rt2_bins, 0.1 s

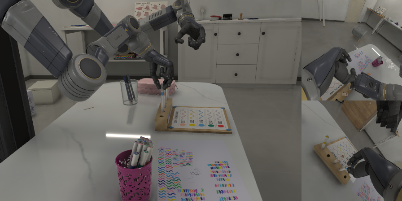R 443 134 148, 3 -4 -100, 94 34 1, 2, tips 16 36 124, 24 54 125, 7 53 125, -10 43 56, -22 42 51. L 527 152 290, -39 -72 -57, -91 39 13, 14, tips 17 -26 106, 17 -67 108, 7 -43 74, -10 -40 66, -21 -39 60. Base. Camera 550 -766 404, -16 93 -33, 99 15 -3

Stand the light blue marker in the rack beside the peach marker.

0 128 128 125 128 128 128 255 128 128 128 128 128 128 128 128 128 128 128 128 128 128 128 128 128 128 128 128 128 219 128 128 128 128 128 128 128 128 128 128 128 128 128 128 128 128 128 128
